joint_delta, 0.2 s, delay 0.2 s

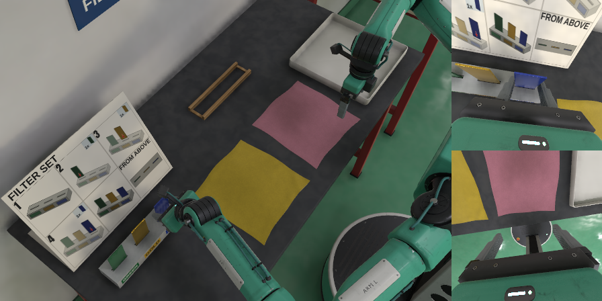R joints 103 21 -80 116 -73 98 -83, 420 -9 206, 0 0 -100, 0 -100 0, 110. L joints 59 75 -59 95 67 -49 22, 686 540 84, 71 -1 -71, -1 -100 1, 50. Torso joints 564. Base. Camera 192 919 1267, 33 -45 -83, -81 -59 0

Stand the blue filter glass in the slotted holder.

R500500500499500500499500 L489498497496496515502490 B500500500
